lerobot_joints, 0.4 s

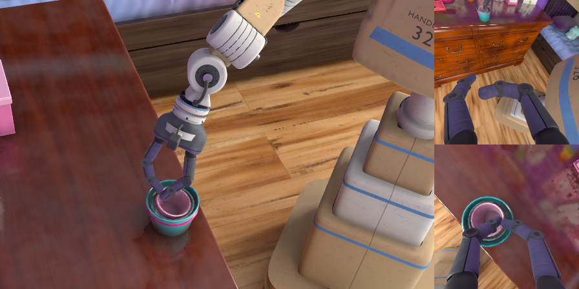R joints 106 20 -126 29 -58 20 -166, 659 -421 77, 48 -11 -87, 5 -99 15, 0, tips 0 -16 148, 0 -3 138. L joints 90 48 -40 133 -73 19 -140, 323 93 231, 19 -77 -60, -89 -39 22, 20, tips 0 -29 104, 0 -65 147. Torso joints 483. Camera 1360 -111 1023, -66 -20 -73, -39 92 10
{"right_j1.pos": 106.5, "right_j2.pos": 19.6, "right_j3.pos": -125.7, "right_j4.pos": 28.9, "right_j5.pos": -58.0, "right_j6.pos": 20.2, "right_j7.pos": -165.7, "right_grip.pos": 0, "right_thumb_x.pos": 0.0, "right_thumb_y.pos": -15.9, "right_thumb_z.pos": 148.4, "right_index_x.pos": 0.0, "right_index_y.pos": -2.6, "right_index_z.pos": 138.3, "left_j1.pos": 89.9, "left_j2.pos": 47.7, "left_j3.pos": -40.1, "left_j4.pos": 133.3, "left_j5.pos": -72.7, "left_j6.pos": 19.5, "left_j7.pos": -140.2, "left_grip.pos": 16, "left_thumb_x.pos": 0.0, "left_thumb_y.pos": -28.7, "left_thumb_z.pos": 104.3, "left_index_x.pos": 0.0, "left_index_y.pos": -65.1, "left_index_z.pos": 146.8, "t1.pos": 483.0}

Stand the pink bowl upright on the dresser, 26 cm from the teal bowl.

{"right_j1.pos": 107.4, "right_j2.pos": 21.1, "right_j3.pos": -125.9, "right_j4.pos": 31.1, "right_j5.pos": -56.9, "right_j6.pos": 20.8, "right_j7.pos": -163.4, "right_grip.pos": 0, "right_thumb_x.pos": 0.0, "right_thumb_y.pos": -5.9, "right_thumb_z.pos": 144.4, "right_index_x.pos": 0.0, "right_index_y.pos": -10.1, "right_index_z.pos": 133.0, "left_j1.pos": 89.9, "left_j2.pos": 47.7, "left_j3.pos": -40.1, "left_j4.pos": 133.3, "left_j5.pos": -72.7, "left_j6.pos": 19.5, "left_j7.pos": -140.3, "left_grip.pos": 16, "left_thumb_x.pos": 0.0, "left_thumb_y.pos": -28.6, "left_thumb_z.pos": 103.0, "left_index_x.pos": 0.0, "left_index_y.pos": -65.3, "left_index_z.pos": 146.8, "t1.pos": 483.1}
